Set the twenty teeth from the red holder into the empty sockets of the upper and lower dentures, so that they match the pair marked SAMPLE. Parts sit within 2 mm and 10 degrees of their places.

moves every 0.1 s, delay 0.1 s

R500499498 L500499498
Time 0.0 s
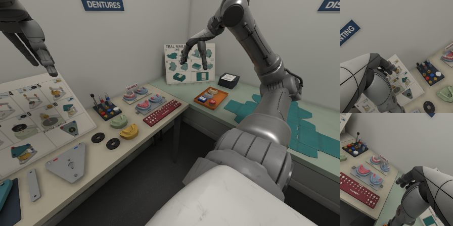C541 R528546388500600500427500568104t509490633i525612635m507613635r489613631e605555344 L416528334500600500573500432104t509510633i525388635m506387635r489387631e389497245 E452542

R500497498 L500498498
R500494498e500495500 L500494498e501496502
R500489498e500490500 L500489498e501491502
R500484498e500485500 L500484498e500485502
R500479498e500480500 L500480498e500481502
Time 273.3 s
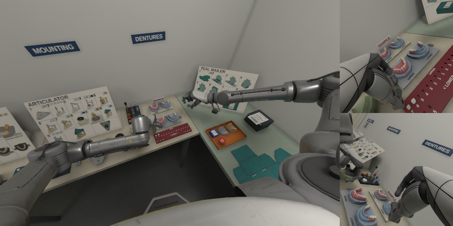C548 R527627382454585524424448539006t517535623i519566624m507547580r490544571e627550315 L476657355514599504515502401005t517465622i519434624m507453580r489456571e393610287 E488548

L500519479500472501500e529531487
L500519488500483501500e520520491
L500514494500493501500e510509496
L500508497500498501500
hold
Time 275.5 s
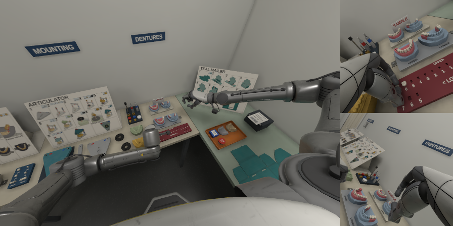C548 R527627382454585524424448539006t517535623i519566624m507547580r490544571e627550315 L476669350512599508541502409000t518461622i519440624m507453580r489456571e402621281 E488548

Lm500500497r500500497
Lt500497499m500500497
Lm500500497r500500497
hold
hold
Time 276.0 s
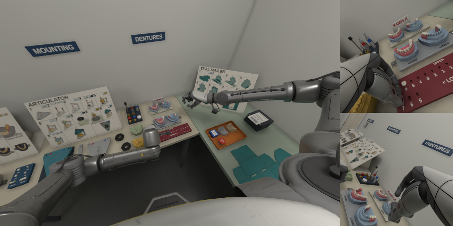C548 R527627382454585524424448539006t517535623i519566624m507547580r490544571e627550315 L476669350512599508541502409000t518460622i519440623m507453576r489456567e402621281 E488548

L499500499
L499499499
L499498499
L499496499
L500495499
L500495499
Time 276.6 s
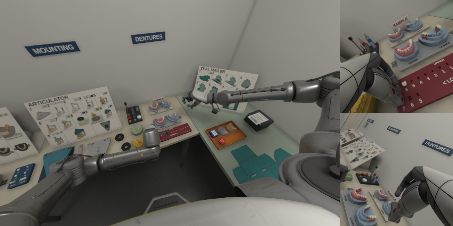C548 R527627382454585524424448539006t517535623i519566624m507547580r490544571e627550315 L476668349512599507541502409000t518460622i519439623m507453575r489456567e402620281 E488548

hold
L499498499i500501500m500500499r500499499
hold
hold
hold
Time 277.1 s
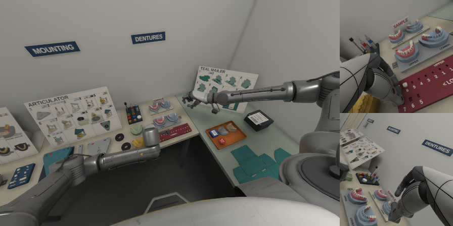C548 R527627382454585524424448539006t517535623i519566624m507547580r490544571e627550315 L476667349512599507541502409000t518459621i519440623m507453575r489456566e402620281 E488548

L500500498
L500502498
L500503498
L499502499
L499502499t500502501i500499500m500500501r500500501
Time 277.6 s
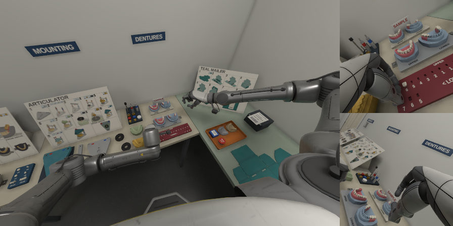C548 R527627382454585524424448539006t517535623i519566624m507547580r490544571e627550315 L477668349512599508541502409000t519457621i519440623m507453575r489455566e402621281 E488548

Lt499505501i499496500m500500502r500501504
Lt499507502i499494501r500501505
Lt499507502m499500502
Lt499508502m499500502r500500502
L499501498t499508503m500500502
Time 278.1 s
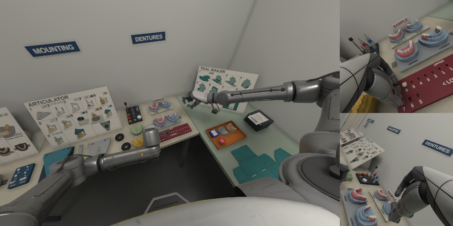C548 R527627382454585524424448539006t517535623i519566624m507547580r490544571e627550315 L476668349512599507541502409003t518463622i519435624m507453577r489456571e402621281 E488548

L499497498t500503501m500500502
L499493499t500499500m500500502
L500494499
L500497499
hold
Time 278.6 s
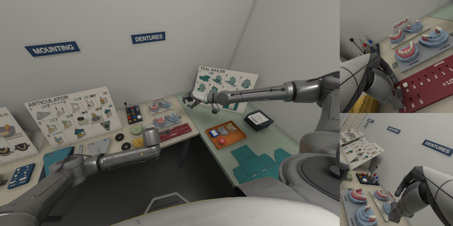C548 R527627382454585524424448539006t517535623i519566624m507547580r490544571e627550315 L476667349512599507542502409005t517465622i519434624m507453580r489456571e402620281 E488548

hold
L499501499
L499502499
L499503499e500498502
L499504499e500499502
L499504499e500500501
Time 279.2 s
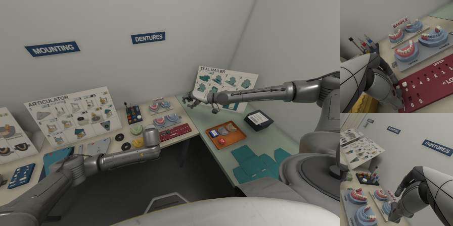C548 R527627382454585524424448539006t517535623i519566624m507547580r490544571e627550315 L476668349512599508541502409005t517465622i519434624m507453580r489456571e402620282 E488548

L499502499
L499501499
Lt500498500i500502500
Lt501495500i500505500
hold
Lt501495500i501505500
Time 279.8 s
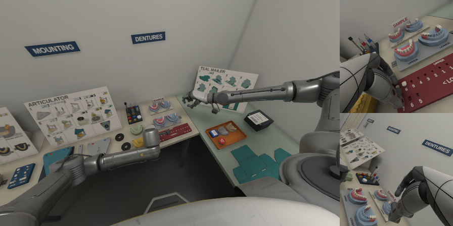C548 R527627382454585524424448539006t517535623i519566624m507547580r490544571e627550315 L476668350512599508541502409000t518461622i519438624m507453580r489456571e402620282 E488548

Lt500501500i501505500
Lt500501500
Lt500497499i500501499r500500499
Lm500500498r500500497
Lm500500497
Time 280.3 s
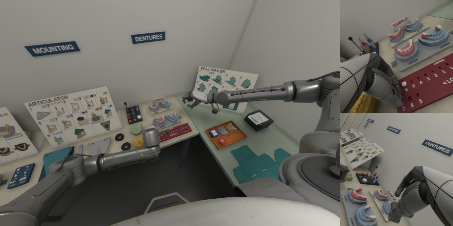C548 R527627382454585524424448539006t517535623i519566624m507547580r490544571e627550315 L476668349512599508541502409000t518461622i520440623m507453579r489456570e402620282 E488548

Lm500500497r500500497
hold
Li500502500m500499498r500499498
hold
L499499499
hold
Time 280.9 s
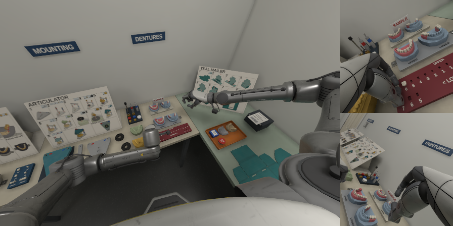C548 R527627382454585524424448539006t517535623i519566624m507547580r490544571e627550315 L476668350512599508541502409000t518460622i519440623m507452575r489455566e402620282 E488548

L499497499
L499496499
L500495499
L500496499
L500497499
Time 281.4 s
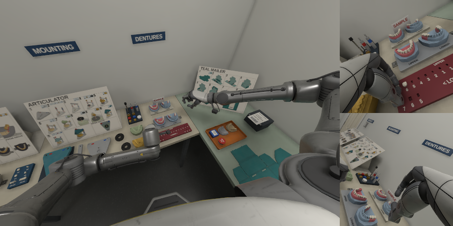C548 R527627382454585524424448539006t517535623i519566624m507547580r490544571e627550315 L476667349512599507541502409000t518460622i519440624m507452575r489455566e402620282 E488548

L499498499
hold
hold
L499499500
L499498501
L498498502
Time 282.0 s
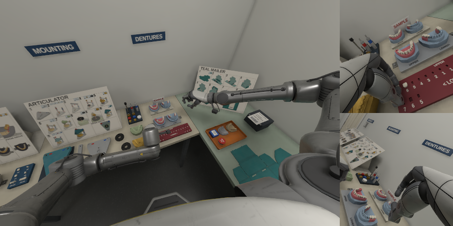C548 R527627382454585524424448539006t517535623i519566624m507547580r490544571e627550315 L476667350512599508541502409000t518460622i519440624m507452575r489455566e402620282 E488548

L498499503
L498501502
L499502500
L499502499t500499500i500501500
Lt500501500i500499500
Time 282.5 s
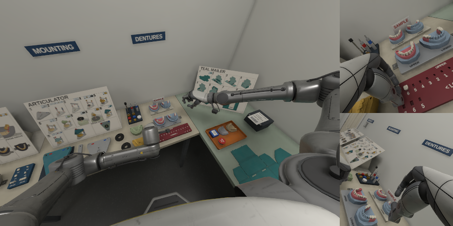C548 R527627382454585524424448539006t517535623i519566624m507547580r490544571e627550315 L476667351512599507541502409000t518460622i519440624m507452575r489455566e402620282 E488548

hold
Lt500501500i500499500
Lt500502500i500498500
Lt499504500i499496500
hold
Lt500502500m500500502r500501502
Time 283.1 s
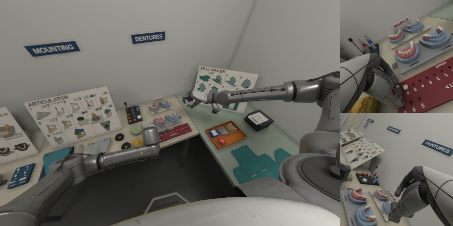C548 R527627382454585524424448539006t517535623i519566624m507547580r490544571e627550315 L476667351512599507541502409004t517464622i519436624m507452575r489455566e402620282 E488548

Li500499500m500501503r500501503
Lm500501504r500501504
Lm500500502
Lm500500502
Lr500500501
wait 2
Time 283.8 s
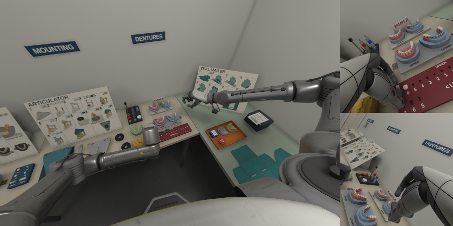C548 R527627382454585524424448539006t517535623i519566624m507547580r490544571e627550315 L476667351512599508541502409004t517464622i519434624m507453580r489457571e402620282 E488548

L500500499
L500501499t500499500i500502500
Lt501495500i501506500
hold
Lt501495500i501506500
Lt500499500i500502499
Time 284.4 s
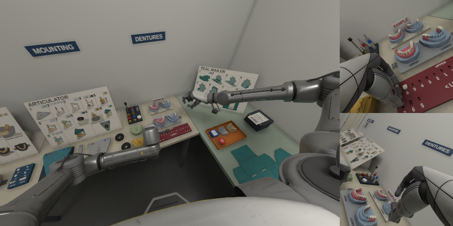C548 R527627382454585524424448539006t517535623i519566624m507547580r490544571e627550315 L476668351512599508541502409000t518461623i520439625m507453580r489457571e402620282 E488548

Lt500498499i500503498m500500498r500500498
Lm500500497r500500497
hold
Li500502499m500500498r500499498
hold
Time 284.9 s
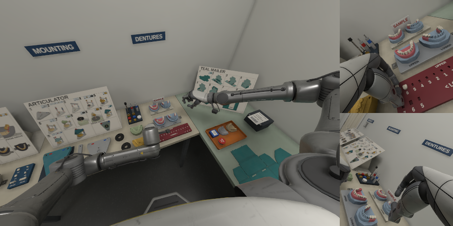C548 R527627382454585524424448539006t517535623i519566624m507547580r490544571e627550315 L476668351512599508541502409000t518461622i519440624m507453577r489456568e402620282 E488548

hold
hold
L500497499
L500496499
L499495499
L499496498
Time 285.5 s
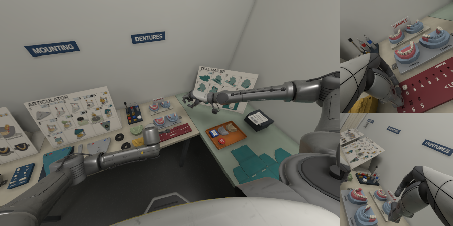C548 R527627382454585524424448539006t517535623i519566624m507547580r490544571e627550315 L476667351512599508541502409000t518461622i519440624m507453576r489456568e402620282 E488548

hold
hold
hold
L499494499
L499488500500501500500
L499481503500506500500e492487509
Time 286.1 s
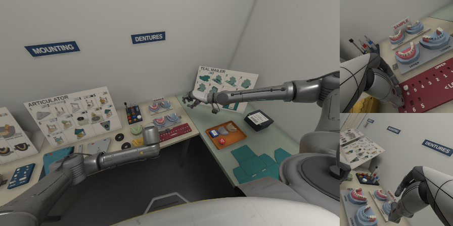C548 R527627382454585524424448539006t517535623i519566624m507547580r490544571e627550315 L476665351512599508541502409000t518461622i519440624m507453576r489456568e401619283 E488548

L499478507500512500500e486480512
L498481513500519500500e480475513
L498488518500526499500e477472512
L497493522500529499500
L497496525500530499500
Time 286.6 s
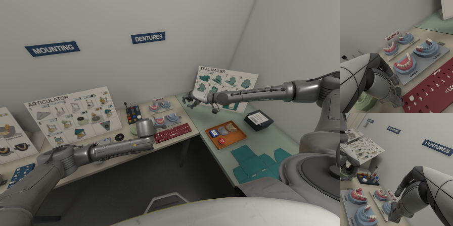C548 R527627382454585524424448539006t517535623i519566624m507547580r490544571e627550315 L476657358513599503510502401000t518461622i519440624m507453576r489456568e392606289 E488548

L497498526500530499500
L497499526500530499500
L497499526500530499500
L498498525500530499500e501455528
L497498523500530499500
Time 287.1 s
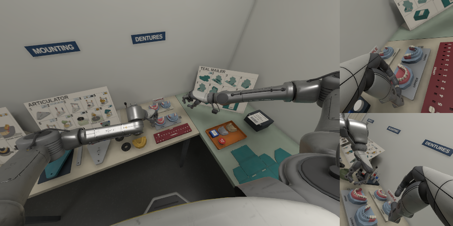C548 R527627382454585524424448540006t517535623i519566624m507547580r490544571e628550315 L475657371512599495457501410000t518461622i519440624m507453576r489456568e388588300 E488548

L497498522500529499500
L497497518500524499500
L497497512501517499500
L499501505501510499500
L499506501500504500500
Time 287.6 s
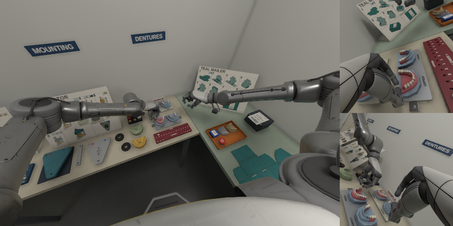C548 R527627382454585524424448540006t517535623i519566624m507547580r490544571e627549314 L474657380511599491423502436000t518461622i519440624m507453576r489456568e396568311 E488548

hold
hold
L500499498
hold
hold
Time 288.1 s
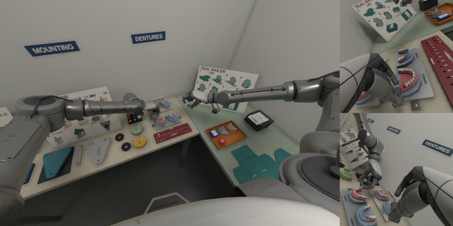C548 R527627382454585524424448539006t517535623i519566624m507547580r490544571e628550315 L474659380510599490422502437000t518461622i519440624m507453576r489456568e397569311 E488548

hold
L500499498
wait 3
L500502497
L500505497e505503502
L499505498
L499503499
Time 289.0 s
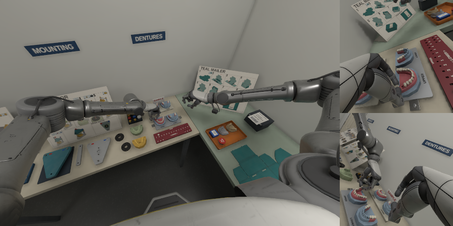C548 R527627382454585524424448539006t517535623i519566624m507547580r490544571e628550315 L475660380510599490422502437000t518461622i519440624m507453576r489456568e398570312 E488548

L499503498
L499502498
hold
hold
Lt500499500i500501500
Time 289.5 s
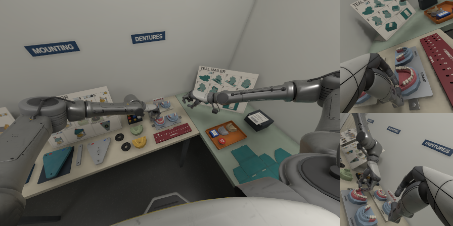C548 R527627382454585524424448539006t517535623i519566624m507547580r490544571e627550315 L475661380510599490422502437000t518461622i519440624m507453576r489456568e398571312 E488548

Lt500500501i500501500
Lt500501500i500499500
hold
Lt500502500i500498500
Lt500502500
Lt499504500i499496500
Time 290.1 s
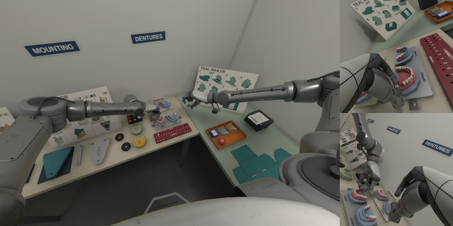C548 R527627382454585524424448539006t517535623i519566624m507547580r490544571e627550315 L475661380510599490422502437000t518462622i519439623m507453576r489456568e398571312 E488548

hold
Lt500501500i499496501
Lt500499500m500500501r500500501
Lm500500502r500501502
Lm500500502r500501503
Lm500500502
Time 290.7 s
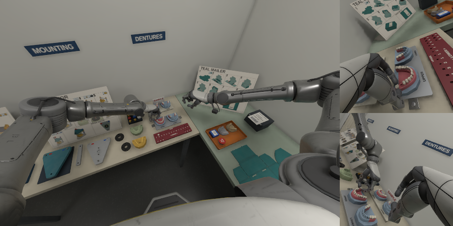C548 R527627382454585524424448539006t517535623i519566624m507547580r490544571e627550315 L475662380510599490422502437005t517465622i518434624m507453578r489457570e398571312 E488548

Lm500500502
Lr500500501
L500496498
L500491498
L500488495500494500500e493499496
L501487488500485500500e484511488
L504491479500477500500e478535476
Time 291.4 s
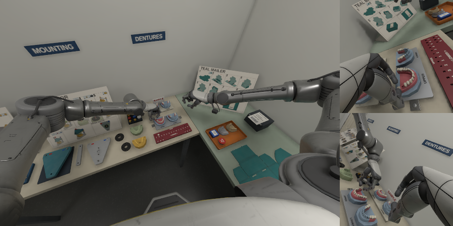C548 R527627382454585524424448540006t517535623i519566624m507547580r490544571e627550314 L475658379510599491426501432005t517465622i518434624m507454580r489457571e393571309 E488548

L506495471500468500500e481558466
L506499466501461500500e491566463
L507499463501458499500e504561467
L508500462501458499500e515554474
L509503463501458500500e525549480
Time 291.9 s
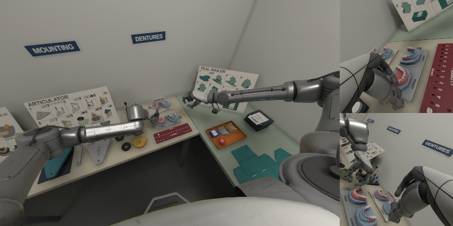C548 R527627382454585524424448539006t517535623i519566624m507547580r490544571e628550315 L478656364515599498481501402005t517465622i518434624m507454580r489457571e390601293 E488548

L508508466501461501500e533544485
L506515472500465501500e536539487
L504519480500473501500e532530489
L502517489500485501500e521518493
L500512495500494501500e510508497
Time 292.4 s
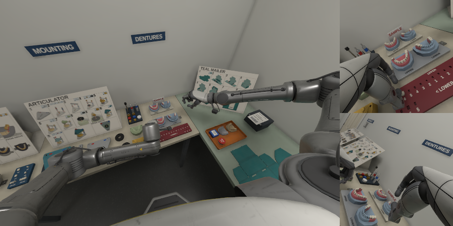C548 R527627382454585524424448539006t517535623i519566624m507547580r490544571e627550315 L481663351513599508540502408005t517465622i518434624m507454580r489457571e404618285 E488548

L499506498
hold
hold
L500503499
L500507499
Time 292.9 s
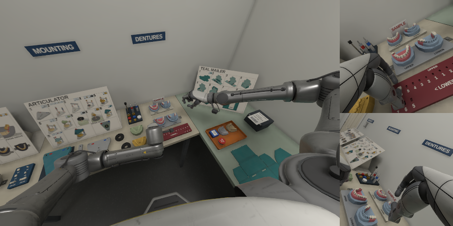C548 R527627382454585524424448539006t517535623i519566624m507547580r490544571e627550315 L481666351512599508542502409005t517465622i518434624m507454580r489457571e405619285 E488548

L500508499499500500500
L499506499
L499504499
hold
hold
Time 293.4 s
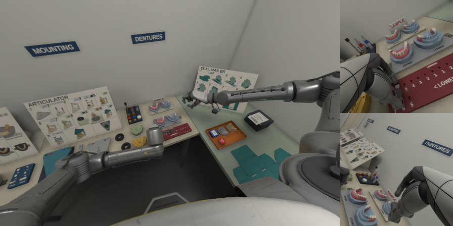C548 R527627382454585524424448539006t517535623i519566624m507547580r490544571e627550315 L481668351512599507542501409004t517464622i518434624m507454580r489457571e405620284 E488548

Lt500499500i500501500
Lt501495500i501505500
hold
Lt501495500
Lt500499500i499500500
Lt500498499i500502499m500499499r500500498
L500501499m500500497r500500497
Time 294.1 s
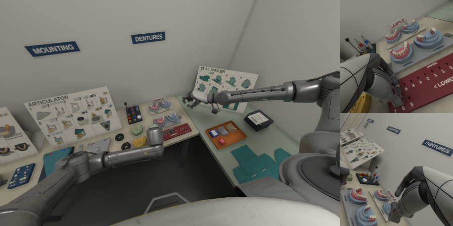C548 R527627382454585524424448539006t517535623i519566624m507547580r490544571e627550315 L481668351512599507542501409000t518460622i519438623m507454580r489457571e405620284 E488548

Lt500498499i500503499m500500497r500500497
Lm500500497r500500497
hold
Lm500500498r500499498
L499499498
L499498498
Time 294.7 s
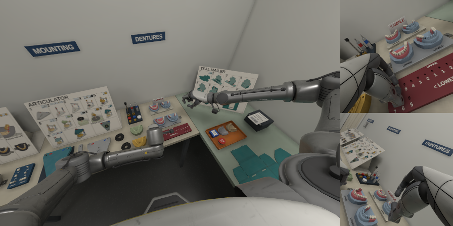C548 R527627382454585524424448539006t517535623i519566624m507547580r490544571e627550315 L481669351512599507542501409000t518460622i519439623m507453575r489456566e406620284 E488548

L499497499
L500496499
L500495499
L500495499
hold
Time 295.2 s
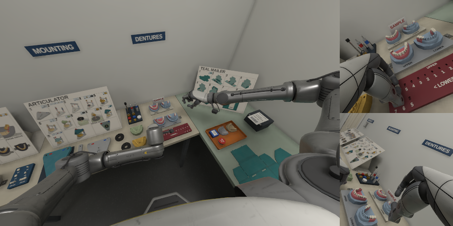C548 R527627382454585524424448539006t517535623i519566624m507547580r490544571e627550315 L481667351512599507542501409000t518460622i519439623m507453574r489456566e405620284 E488548

hold
hold
L499499499
hold
L499499500
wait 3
L499499500
L498498501
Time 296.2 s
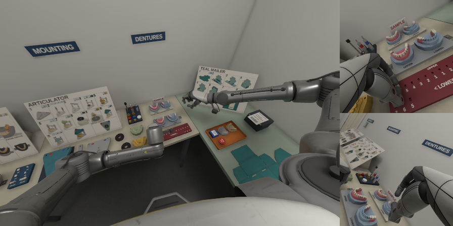C548 R527627382454585524424448539006t517535623i519566624m507547580r490544571e627550315 L481667351512599507542501409000t518460622i519439623m507453574r489456566e405620285 E488548

L497498503
L497499504
L498501502
L499502500t499498500
Lt500499500i500501500
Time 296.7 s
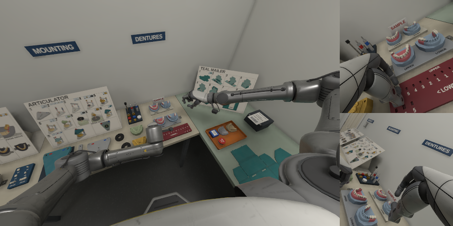C548 R527627382454585524424448539006t517535623i519566624m507547580r490544571e627550315 L480667353512599507542501409000t518460622i519439623m507453574r489456566e405619285 E488548

Lt500501500i500499500
hold
Lt500501500i500499500
Lt500502500i500499500
Lt500503500i500497500
hold
Lm500500502r500500502
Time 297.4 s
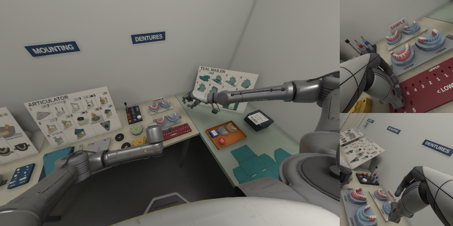C548 R527627382454585524424448539006t517535623i519566624m507547580r490544571e627550315 L480667353512599507542501409003t517464622i519435623m507453574r489456566e405619285 E488548

Li499499500m500500504r500501504
Lm499500504r500501504
hold
Lm500500502r500500502
hold
Lt500501500
hold
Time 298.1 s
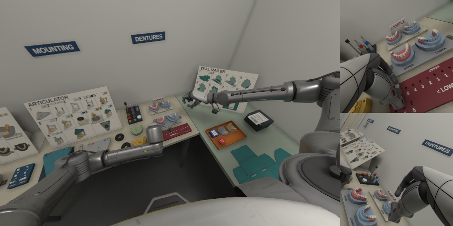C548 R527627382454585524424448539006t517535623i519566624m507547580r490544571e627550315 L480667353512599507542501409005t517465622i518434623m507454580r489457571e405619285 E488548

L500500499
L500501499t500499500i500501500
Lt501496500i501504500
hold
Lt501496500i501505500
Lt501496500i500505500
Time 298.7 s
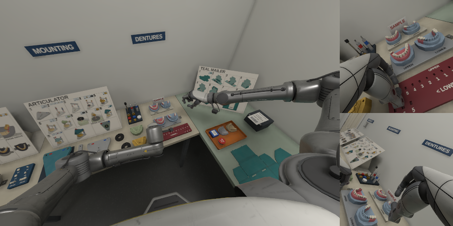C548 R527627382454585524424448539006t517535623i519566624m507547580r490544571e627550315 L480668353512599507542501409000t518461622i519437624m507454580r489457571e406620285 E488548

Lt500498499i500502499r500500499
Lm500499498r500500498
Lm500500497r500500497
Li500502499r500500497
Lt500498500m500500498r500499498
hold
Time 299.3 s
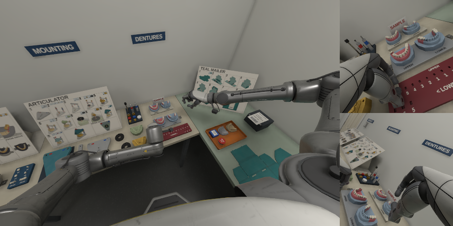C548 R527627382454585524424448539006t517535623i519566624m507547580r490544571e627550315 L480668353512599507542501409000t518461622i519438624m507453577r489456568e406620285 E488548

L499498499
L499497499
L499496499e499496504
L499495499
hold
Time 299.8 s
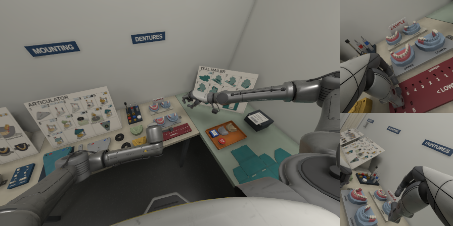C548 R527627382454585524424448539006t517535623i519566624m507547580r490544571e627550315 L480667353512599507542501409000t518461622i519438624m507453576r489456567e405619286 E488548

L500498498
hold
hold
L499494499
L499488500500502500500
